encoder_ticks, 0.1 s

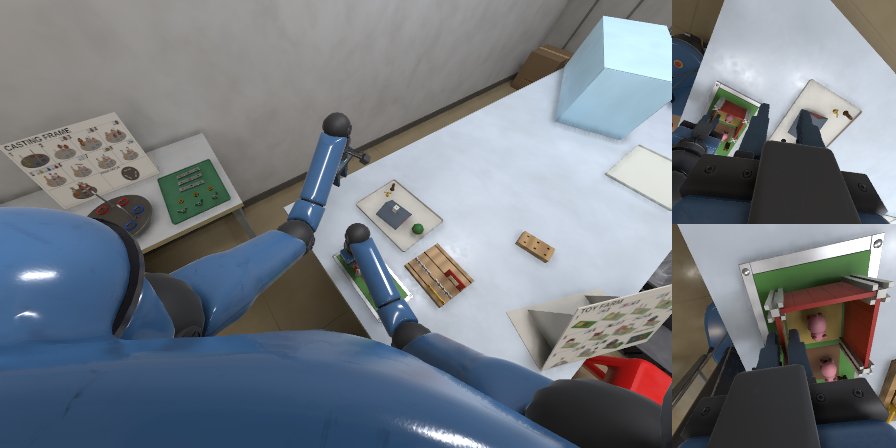R joints -34 12 82 0 -94 -13, 441 28 65, 1 1 -100, 73 -69 0, 14. L joints -8 39 81 0 -113 79, 653 130 294, 12 -2 -99, 94 -33 12, 36. Torso joints 731. Base. Camera 97 16 893, 51 12 -85, 23 -97 0
1661,2189,2984,2050,977,1903,14,1952,2497,2965,2049,761,2950,36,731,0,0,2048

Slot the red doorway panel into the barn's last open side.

1663,2189,3027,2050,934,1901,20,1952,2496,2966,2049,761,2950,36,731,0,0,2048
